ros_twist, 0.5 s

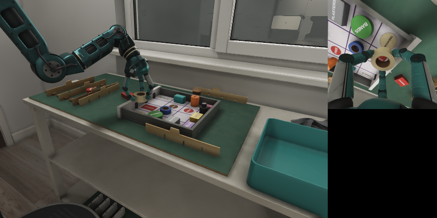R 454 -205 92, 6 -8 -99, 0 100 -8, 51, tips 0 -32 152, 30 17 152, -30 17 152. Base. Camera -162 -692 407, 77 47 -43, 53 -85 1

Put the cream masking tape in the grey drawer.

twist: {linear: {x: -0.004, y: -0.001, z: -0.005}, angular: {x: -0.01, y: 0.01, z: -0.02}}
gripper: {position: 0.036}
thumb: {thumb_x: 0.000, thumb_y: 0.000, thumb_z: 0.000}
index: {index_x: 0.000, index_y: 0.000, index_z: 0.000}
middle: {middle_x: 0.002, middle_y: 0.000, middle_z: 0.000}
cmd_vel: {linear: {x: 0.000, y: 0.000}, angular: {z: 0.000}}
